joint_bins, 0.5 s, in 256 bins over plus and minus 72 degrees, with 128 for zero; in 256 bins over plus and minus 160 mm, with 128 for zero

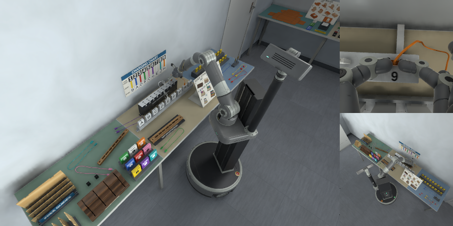R joints 68 43 -9 94 55 23 13, 304 -698 161, 34 -46 -82, -83 -56 -3, 8, tips 0 -18 159, 30 94 176, 0 13 161, -30 94 177. Torso joints 798. Base. Camera 705 797 1442, -16 -63 -76, -97 25 0

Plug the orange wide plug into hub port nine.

130 130 130 127 130 126 126 0 128 128 128 128 128 128 128 128 128 128 128 128 128 128 128 128
